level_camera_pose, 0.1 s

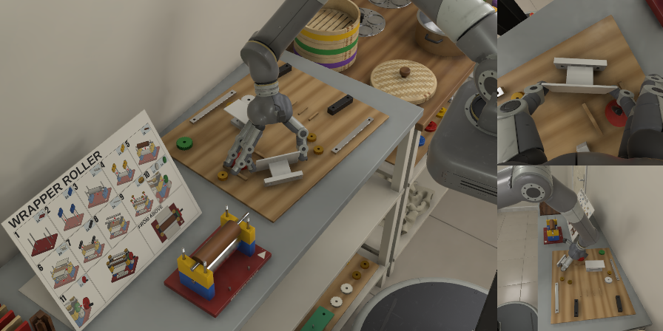R 48 1354 1349, 12 90 -41, -96 0 -28, 111, tips 0 -69 176, 30 116 164, 0 65 179, -30 119 162. Base. Camera 1397, -1 71 70, 100 2 0
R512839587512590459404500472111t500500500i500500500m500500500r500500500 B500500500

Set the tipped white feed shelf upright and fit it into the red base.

R512838587511593464404500472096t500511500i500494504m500484500r500492506
